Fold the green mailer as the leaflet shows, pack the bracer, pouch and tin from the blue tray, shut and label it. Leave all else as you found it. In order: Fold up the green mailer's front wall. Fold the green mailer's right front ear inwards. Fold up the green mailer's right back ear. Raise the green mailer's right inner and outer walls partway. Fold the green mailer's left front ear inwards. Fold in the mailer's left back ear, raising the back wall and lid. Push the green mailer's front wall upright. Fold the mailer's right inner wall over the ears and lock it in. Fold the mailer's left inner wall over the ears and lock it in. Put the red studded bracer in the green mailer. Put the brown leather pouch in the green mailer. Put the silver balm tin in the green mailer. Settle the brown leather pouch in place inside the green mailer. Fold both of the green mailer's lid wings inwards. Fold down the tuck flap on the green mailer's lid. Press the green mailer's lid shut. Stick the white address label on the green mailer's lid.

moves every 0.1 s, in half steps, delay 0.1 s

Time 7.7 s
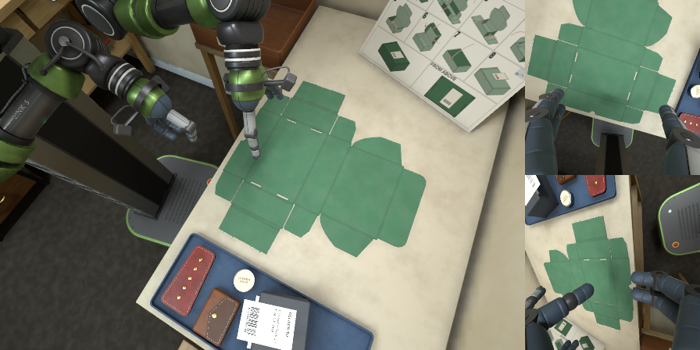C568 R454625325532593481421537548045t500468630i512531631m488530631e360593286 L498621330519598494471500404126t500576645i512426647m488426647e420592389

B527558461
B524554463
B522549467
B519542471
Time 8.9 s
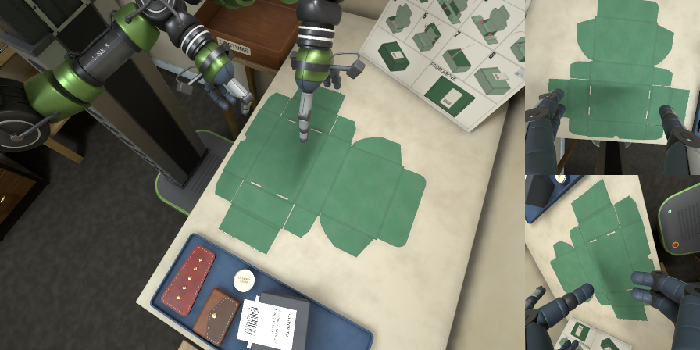C568 R480625340528593475432538563045t500468630i512531631m488530631e381593321 L525621336518598491453500412126t500576645i512426647m488426647e459592410

hold
hold
R498506502e500508500 L498506502e500508500
R496520500e500522500 L496520500e500522500
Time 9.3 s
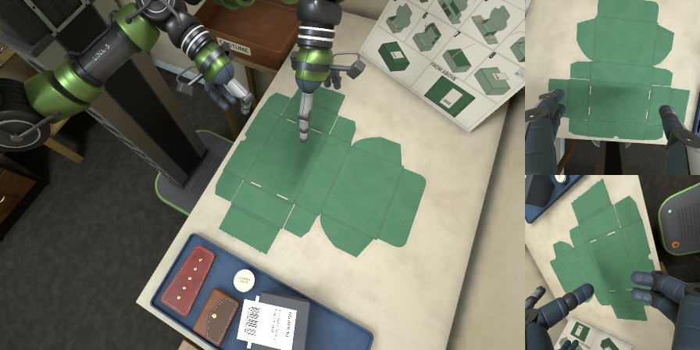C568 R481625341527593475432537563045t500468630i512531631m488530631e381593321 L525621336517598491453500412126t500576645i512426647m488426647e460592410

R496538500e500538500 L496538500e500538500
R496554500e500548500 L496554500e500548500
R498564500e498552500 L498564502e498552502
R500560502e500552500 L500560502e498552502
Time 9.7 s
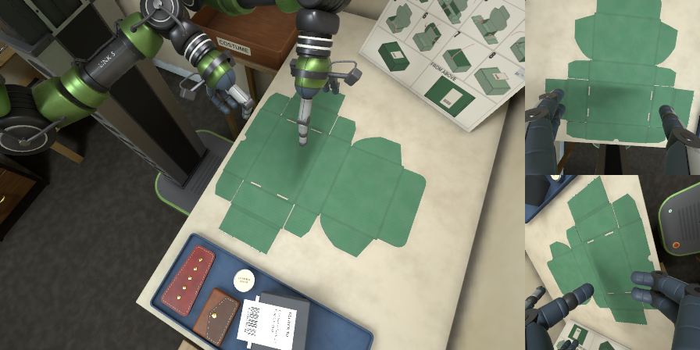C568 R480631341528593475432538563045t500468630i512531631m488530631e381598321 L525627336517598491453500412126t500576645i512426647m488426647e459597410

R500556502e500552500 L500554502e500552500
R498550502e500552500 L498548500e502552498
R496550502e500552500 L498548500e502552498
R496548500e500552500 L498546500e502552498
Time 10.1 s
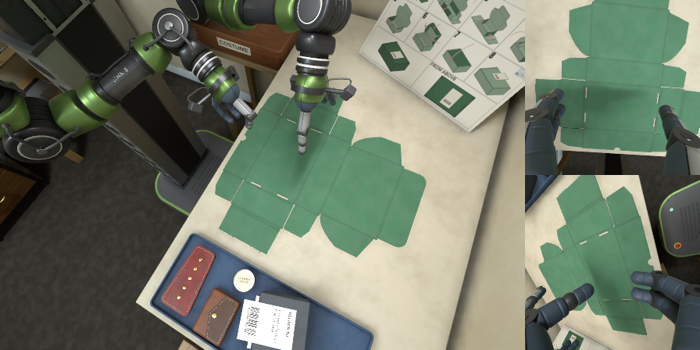C568 R481640341528593475432538563045t500468630i512531631m488530631e381607321 L525636337517598491453500412126t500576645i512426647m488426647e459606410

R498540500e502552502 L498540500e502552498
R498526500e502540502 L498526502e504540498
hold
hold
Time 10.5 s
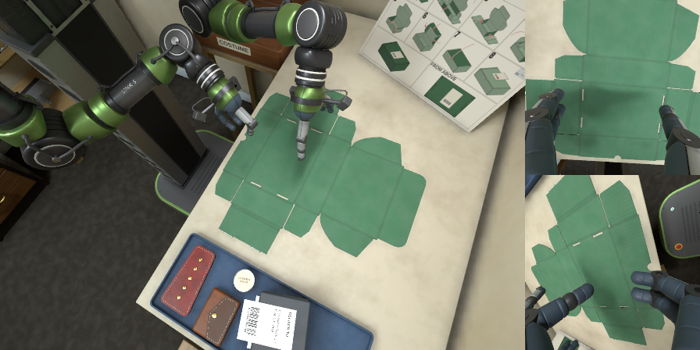C568 R480648341527593474432537563045t500468630i512531631m488530631e381616321 L525645336518598491453500412126t500576645i512426647m488426647e459614410

hold
L498532502502500502500
L500566502503500506500
L500592502505500509500
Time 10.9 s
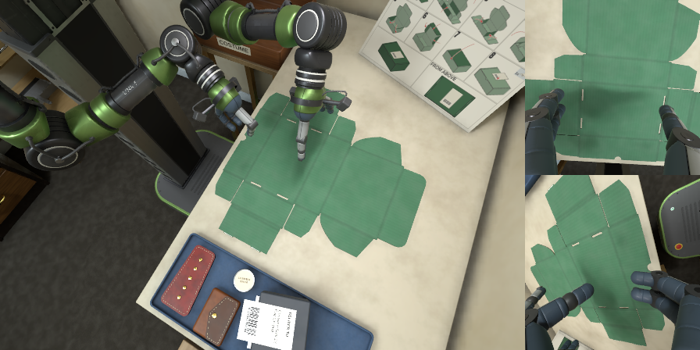C568 R480648341527593474432538563045t500468630i512531631m488530631e381617321 L525646337517598491453500412126t500576645i512426647m488426647e459615410

L502598502505500509500
L502598502505500509500
L500594504503500508500
L500578504
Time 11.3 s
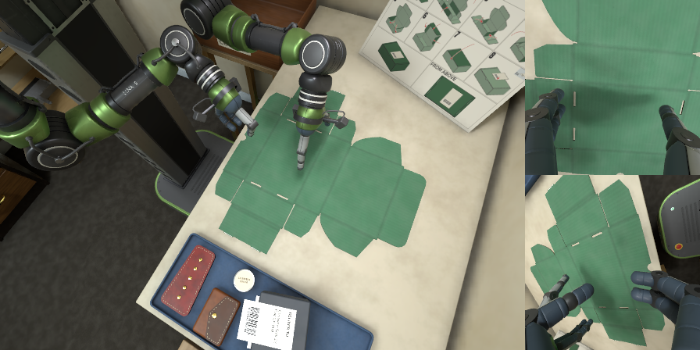C568 R480649341527593475432537563045t500468630i512531631m488530631e381617321 L525662337512599494453500412126t500576645i512426647m488426647e460615410

L498560502
L498540502
R498502502 L498528502500500500500
R500516502 L498522502
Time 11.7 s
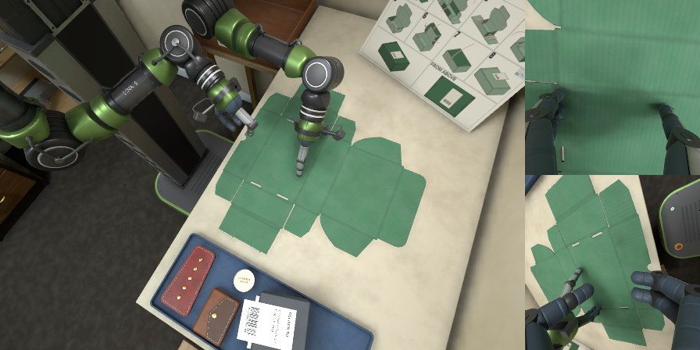C568 R480649341527593475432537563045t500468630i512531631m488530631e381617321 L525674337509599495453500412126t500576645i512426647m488425646e461615409

R500532502502500502500 L502526502
R502546502 L513526506t500499500m500502501
R504550502502500504500 L527526507m500503501
R504552502 L539526508t500499501m500504502
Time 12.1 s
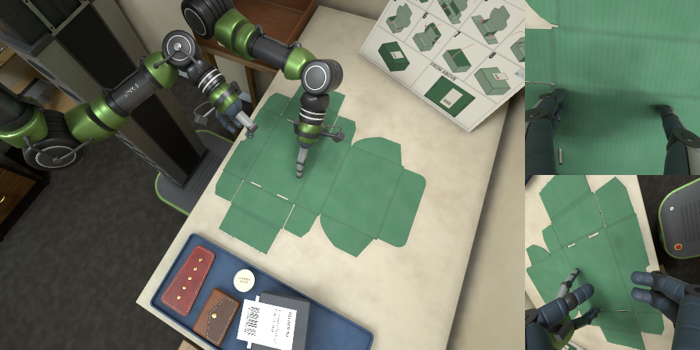C568 R480653341527593475432537563045t500468630i512531631m488530631e381617321 L525674337510599496453501412126t500576645i512426647m488424645e462614409

R506552503504498502500 L545524509498500502500
R506552503504498502500 L545524509t500497502m500505503
R506552503504500504500 L541524509
R504552502 L525524507t500495502m500505502
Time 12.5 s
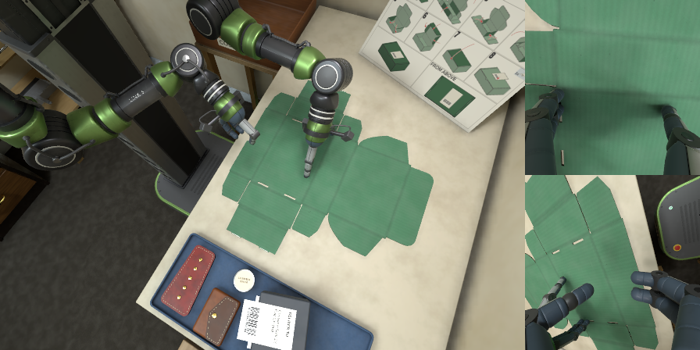C568 R480662342526594476431535563045t500468630i512531631m488530631e380617321 L531675337510599496453501412126t500578644i512426647m488424646e466613406

R504548502502500502500 L510524505t500494502m500505502
R504534502 L499524506
Lt500493503m500506503
Lt500493503
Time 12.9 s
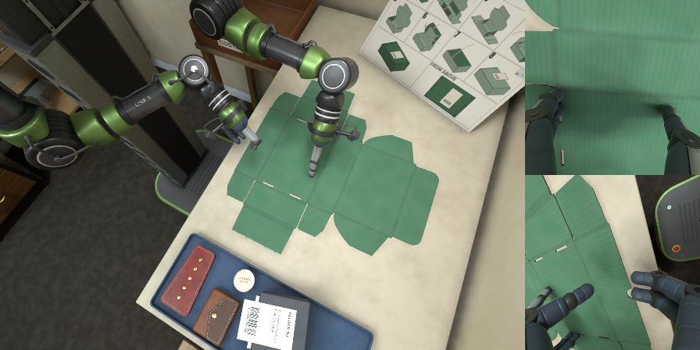C568 R480670342524594477431533564045t500468630i512531631m488530631e381617322 L534675337510599496453501412126t500578644i512426646m488424646e468613406

R502502500 Lt500492503m500507503
Lt500492504
Lt500492504m500508503
Lt500491504i500501500
Lm500509504
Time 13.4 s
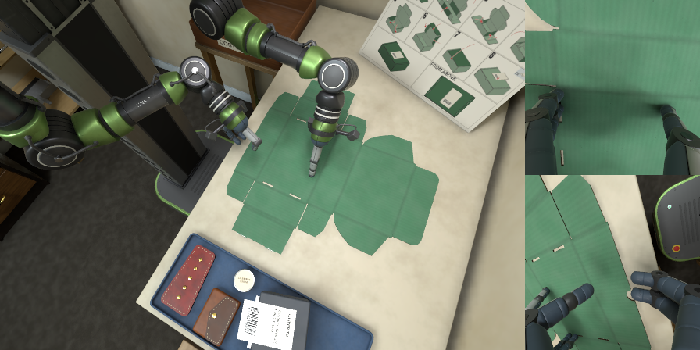C568 R480670342525594477431533564045t500468630i512531631m488530631e381617322 L534675337510599496453501412126t500577645i512426646m488424646e468613406

R506502499 Lt500490504i500501501
Li500501501m500510504
Lt500490504
Lm500511504
Lt500489504
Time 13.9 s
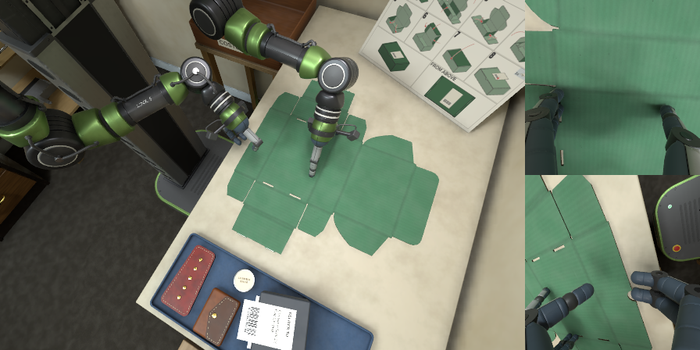C568 R481671342524594477431533564045t500468630i512531631m488530631e381617322 L534675337510599496453501412126t500577645i512426647m488424646e468613406

Li500502500m500511504
Lm500512504
R502510498500498502500 Lt500489504
R501534492496498504500 Lt500488504m500513504
R501544488493498505500
R507534489 Lm500514505
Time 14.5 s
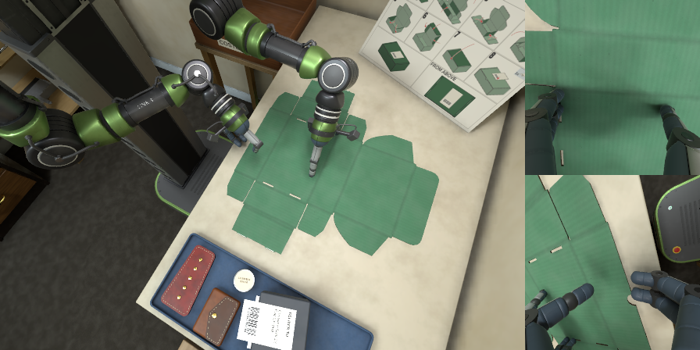C568 R481672341524594477430533563045t500468630i512531631m488530631e381617322 L534675337510599495453501412126t500577645i512426646m488424646e468613406

R513514489 Lt500487505
R517504490498502502500m500501500 Li500502501m500515505
R515504490506504497500
R511504491523504488500m500500501 Lt500486505m500516505
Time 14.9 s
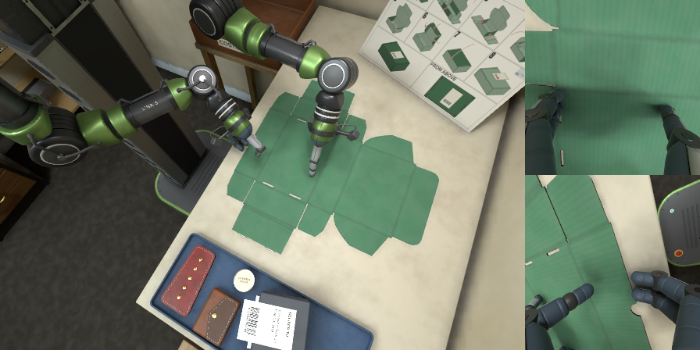C568 R482676339522594475429533563046t500468630i512531631m488532630e383617323 L534675337510599495453501412126t500577645i512426646m488424645e468613406

R509502491541504478500 Lm500516506
R507502493549506473500m500496501 Li500501501m500517506
R507500495545496473500
R512498501527478477500m500492499 Lt500486505m500518506
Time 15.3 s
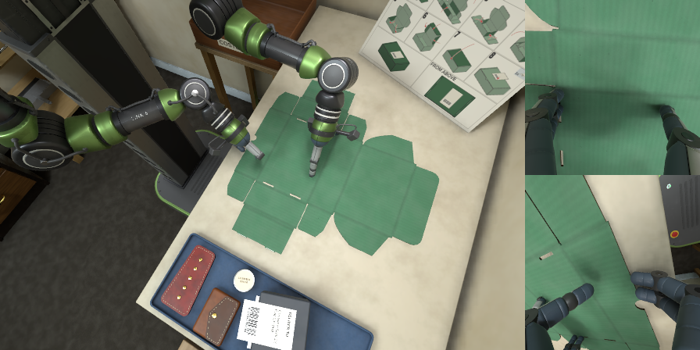C568 R483676338532595496434526570048t500468630i512530630m488536632e376616321 L534675337510599495453500412126t500576645i512426646m488423645e468613406

R515496506510458479500m500491499 Lt500485505i500502501m500519506
R519496508500448480500m500490498
R519494506494450479500m500490498 Lt500485506m500520507
R517492506490462481500i500500502m500491497
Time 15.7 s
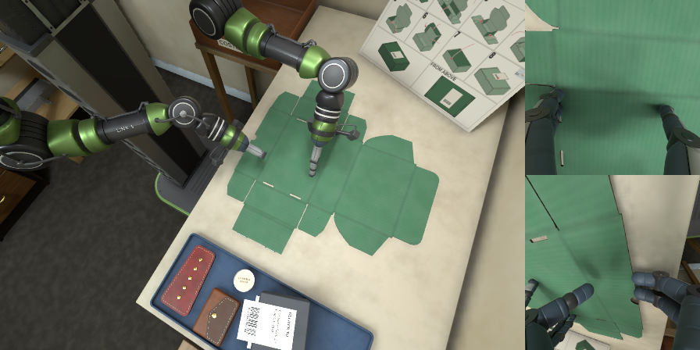C568 R484675340541590512422528555047t500468630i512532630m488533632e367615320 L534675337510599495453500412126t500576645i512426647m488424645e468613406

R514488504486476482500m500491497 Lm500521507
R512480501484488482500i500497502 Li500502501
R514472500482494484500m500491496
R518466500481494486500i500494500m500497499 Lm500522507
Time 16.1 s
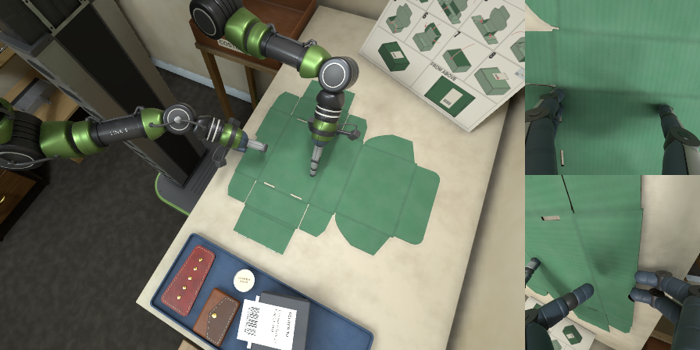C568 R485673340548587511418540541046t500468630i512536632m488527630e363614320 L534674337510599495454500411126t500575646i512426647m488424646e468613406

R522460498485492490500i500491498m500504501
R529452493491494493500i500487497m500505502 Lt500486504m500523506
R536446484495498493500i500485496
R545446475497500490500i500482496m500502501 Li500502500m500524506
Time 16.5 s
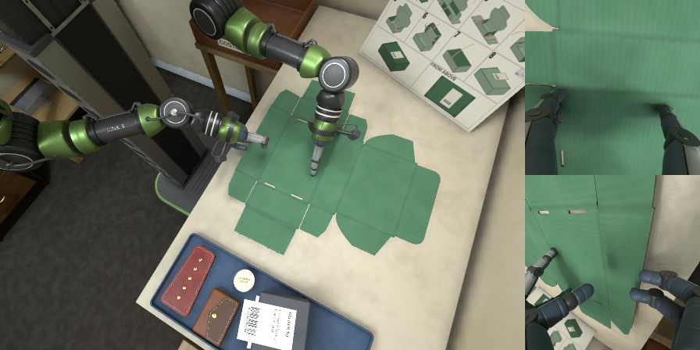C568 R487667339552585505419547535049t500468630i512541633m488529630e363613319 L535674337510599495454500411126t500574646i512426647m488424646e468613406

R552450465496504485500i500481495 Lm500524507
R557460454496512483500i500481496m500501500 Lm500524507
R560474444494518481500i500483497 Lt500489504i500501500m500524507
R559490440494522481500i500488498
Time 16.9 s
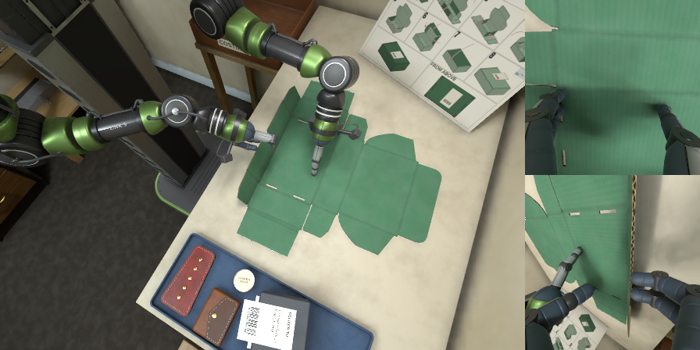C568 R495658334558582502424553537043t500468630i512528629m488530631e365614321 L535674338510599495454500411126t500573646i512427647m488425646e468612406

R558502446490526485500 Lm500525506
R558516466485526490500i500495499 Lt500490503m500525506
R552524482478522498500i500498500 Li500499500m500525507
R534526486473514505500i500500501
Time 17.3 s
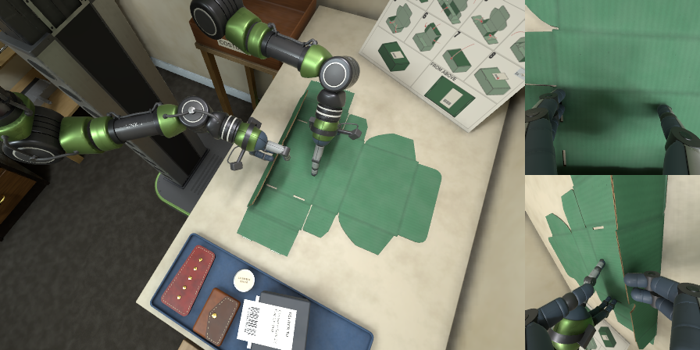C568 R505659325563577488434561544040t500468630i512522628m488530631e373616324 L535674338510599495454500411126t500573646i512427647m488425646e468613406

R520530480473506509500i500503502 Lt500491503i500499500
R517540476475502511500i500505503 Li500499500m500526507
R517542478481500510500i500506503
R514530485i500507502 Lt500492504
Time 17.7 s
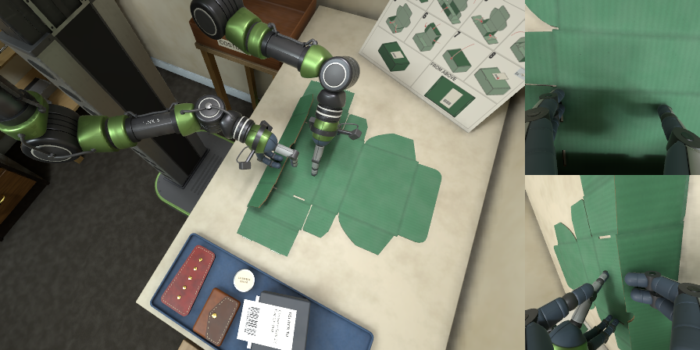C568 R509664322559576474433564537041t500468630i512523629m488529629e381617325 L535674338510599495454500411126t500574646i512426647m488425646e468613406

R501508488495500506500i500508503m500502503
R483476488503502510500i500510504m500504504 Lt500492503
R471454487506502515500i500511504m500505505
R467448486510500519500i500509503m500504504
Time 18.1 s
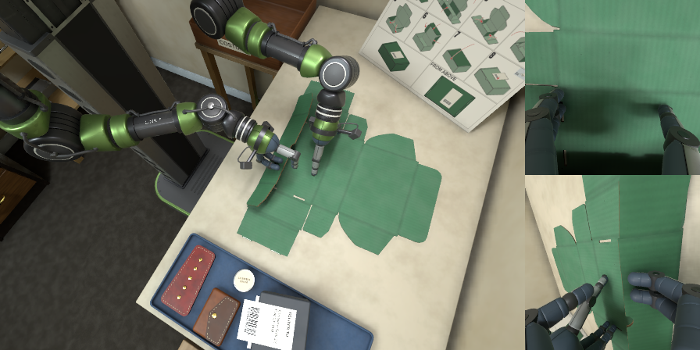C568 R507663321554579472430561536044t500468630i512529630m488530630e382617325 L535674338511599495454501411126t500574646i512425647m488426647e468612406

R456452493510498521500i500504501 Lt500492503
R437454503510498521500i500499499
R418460511520508518500i500496499m500498500 Lt500493503
R417472509543528513500 Lm500526506
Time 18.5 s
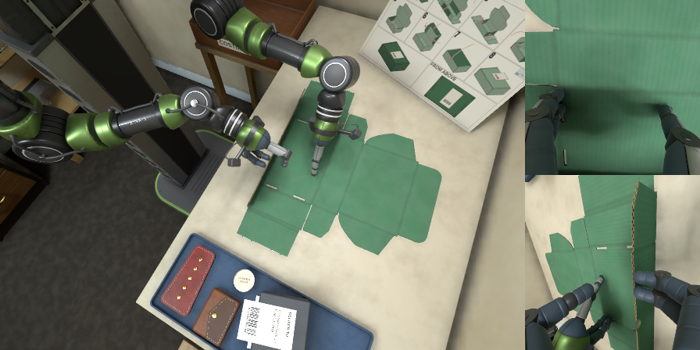C568 R499655320545586477423550540048t500468630i512534631m488533633e377617324 L535674338510599495454501411126t500574646i512425647m488426647e468613406

R419486503563548509500m500498498
R424494500576562506500m500498498
R424496500578568505500
R424500500576570504500 Lt500493502
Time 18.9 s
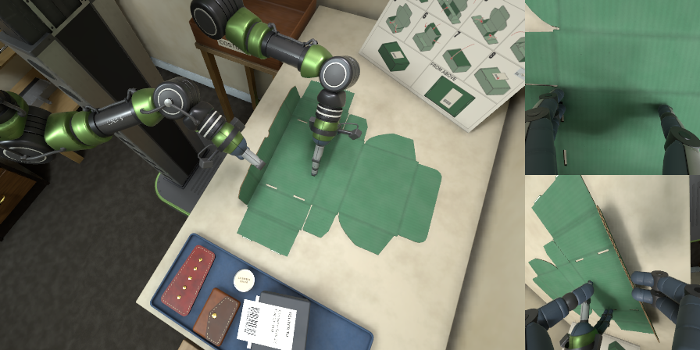C568 R486652321538593495434530568046t500468630i512531631m488531631e369615324 L535674338510599495454501411126t500574646i512425647m488426646e468613406

R426508496574572504500
R433520491572572504500
R447536486568572503500 Lt500494502
R468550480562570505500
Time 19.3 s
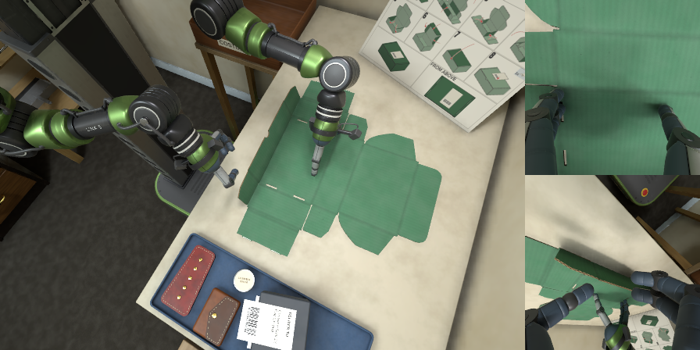C568 R472654321541588524474486596045t500468630i512531631m488531631e360613327 L535674338510599495454501411126t500574645i512425647m488426646e468613406

R488556479558566504500 Lm500526507
R502556478552560504500 Lt500494503
R506546483540548502500
R505530489524530503500
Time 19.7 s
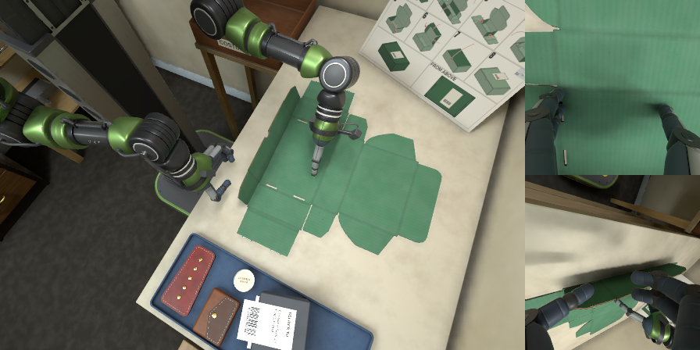C568 R470663318551579535511454588045t500468630i512531631m488531631e359612333 L535674338511599496454501411126t500575646i512425647m488426647e468613406

hold
hold
hold
R535502476500496500500
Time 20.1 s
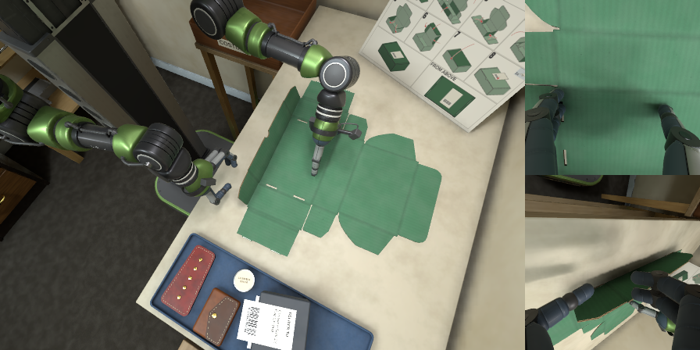C568 R470665317553577536519448583045t500468630i512531631m488531631e361613335 L535674338511599495454501411126t500575646i512425647m488426647e468613406

R568502453500492500500 Lt500495502
R590494448
R593482462
R590476490
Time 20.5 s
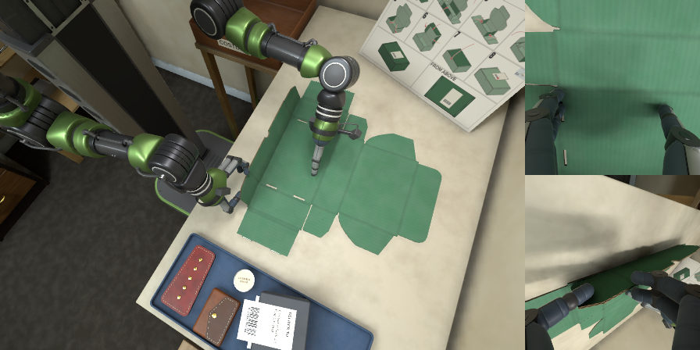C568 R478665312552576537517448584045t500468630i512531631m488531631e371615333 L535674338511599495454501411126t500575646i512425647m488426647e468613406

R589474514
R582478539
R576484559i500505502 Lm500526506
R558494579t500503500 Lt500496501
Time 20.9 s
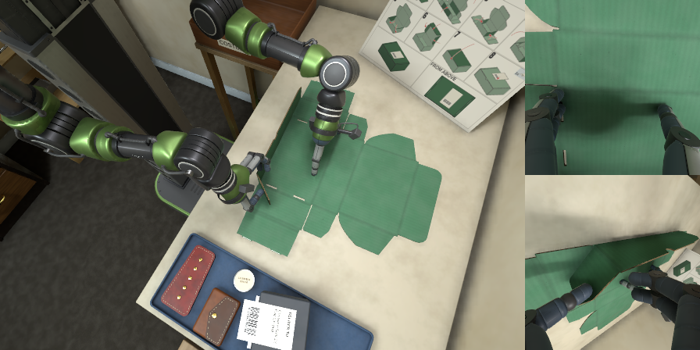C568 R494661313552577537517448584046t500467630i512529630m488531631e384617328 L535674338511599495454501411126t500574646i512425647m488426647e468613406

R533498588i500501500
R502504591
R482510587
R468520575 Lt500495502m500525506
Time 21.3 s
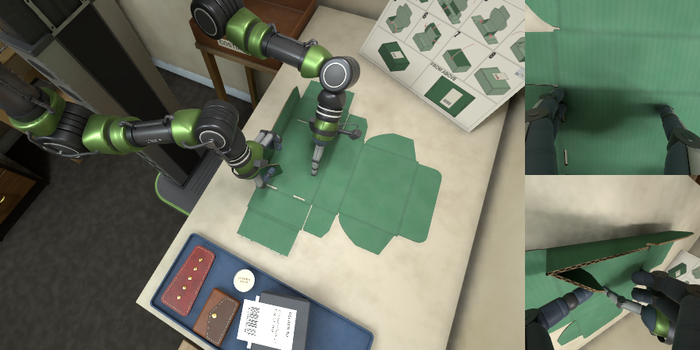C568 R500661328552577537517448584045t500469630i512531630m488531631e389618327 L535674338511599496454501411126t500575645i512425647m488426647e468613406

R461524560
R472518537t500501499
R489506513
R520476482
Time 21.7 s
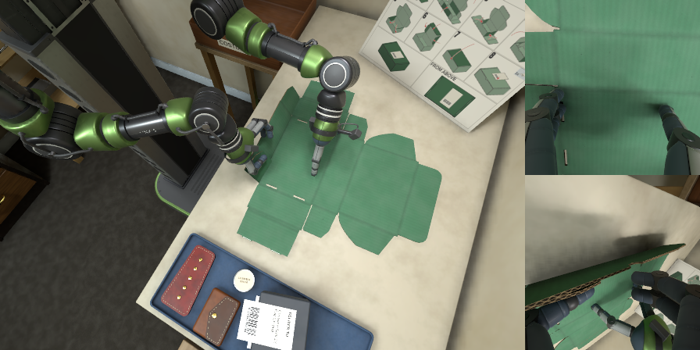C568 R494664337552577537517448584044t500469629i512531630m488531631e383617326 L535674338511599496454501411126t500575645i512425647m488426647e468613406

R543450456504504500500
R539438438520528504500
R520444432539554508500t500499501 Lt500495503
R504450430553576512500 Lm500524506
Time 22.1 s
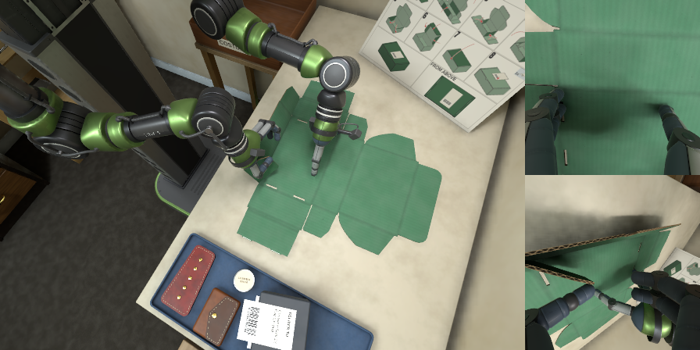C568 R499656330555575537524443579044t500470629i512531630m488531631e388618327 L535674338511599496454501411126t500575645i512425647m488426647e468613406

R498452429557588514500
R502458426558594518500
R509466422558596522500 Lt500495502
R521480422556596522500
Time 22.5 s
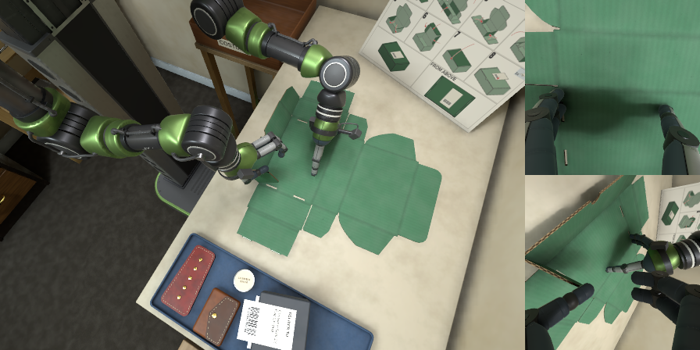C568 R500648318566568530560427534045t500469630i512531630m488531631e391618326 L535674338511599495454501411126t500575646i512425647m488426647e468613406

R529494421554596520500
R539508424553598526500
R542518426555596532500 Lt500495501
R546524431554594536500
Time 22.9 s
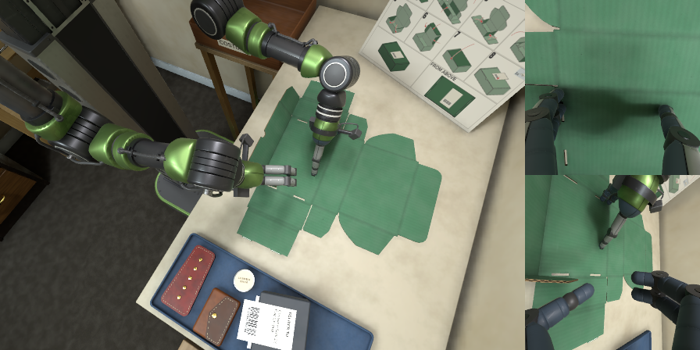C568 R505647304569571513571436471045t500469630i512531630m488531631e399617323 L535674338511599496454501411126t500575646i512425647m488426647e468613406

R547530435552590536500
R547536437551588546500 Lm500524506
R547542441554584556500
R544546446555580564500
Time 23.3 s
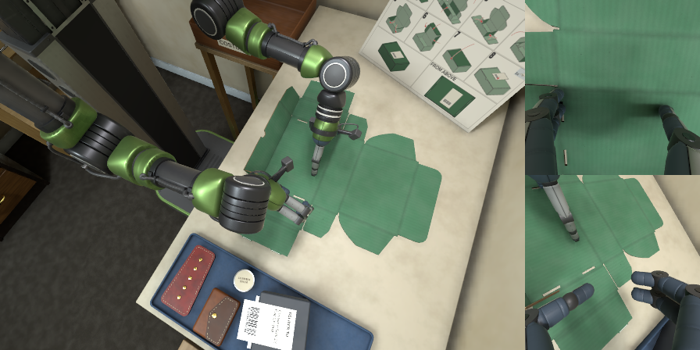C568 R513653293555584504553469421045t500469630i512531630m488531631e413614316 L535674338511599496454501411126t500575645i512425647m488426647e468613406

R537550454553576566500
R530556463549570564500
R523558472546564555500
R516556480541554547500 Lt500495503
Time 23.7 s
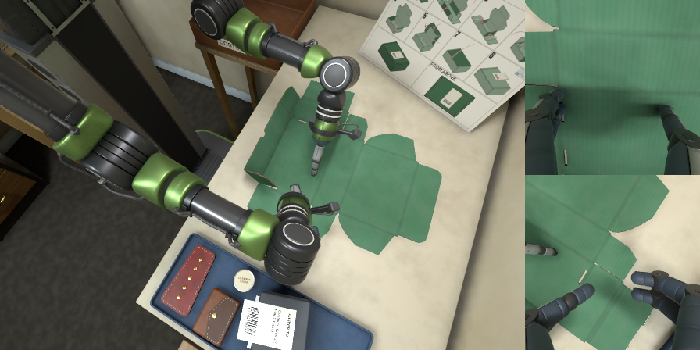C568 R519662285523596515516511402045t500469630i512531630m488531631e432604303 L535674338510599496454501411126t500575645i512425647m488426647e468613406

R512550485536546540500 Lm500523507
R507538489527534531500
R503524494516522520500
Lt500496502
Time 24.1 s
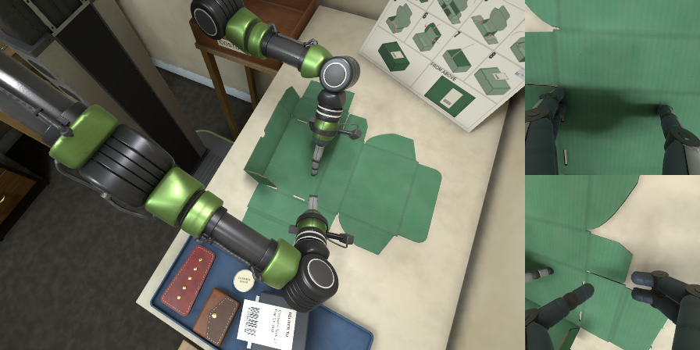C568 R521670283507595531485531406045t500469630i512531630m488531631e445591292 L535674338510599496454501411126t500575646i512425647m488426647e468613406

Lm500524506
hold
Lt500496501
Lt500496501
Lm500523505
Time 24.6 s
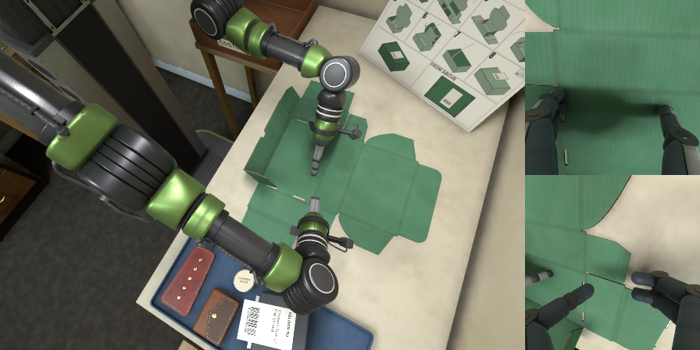C568 R521671283506595532482533407045t500469630i512531630m488531631e448588290 L535674338510599496454501411126t500575646i512425647m488426647e468613406

hold
R498500502
Lm500523506
hold
hold
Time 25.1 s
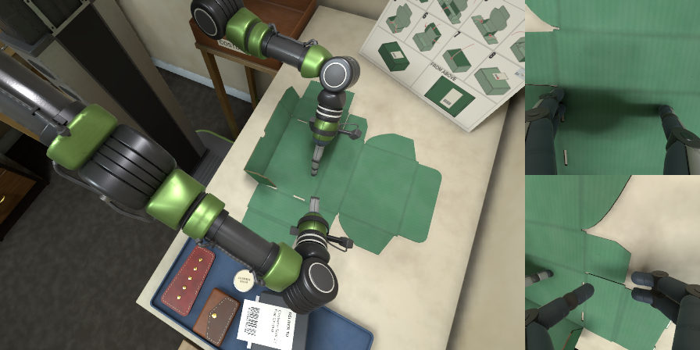C568 R520671283506595532482532407045t500469630i512531630m488531631e447589291 L535674338510599496454501411126t500575645i512425647m488426646e468613406

R500522500498504500500
R502542502494506499500
R503540506
R505522513496500500500
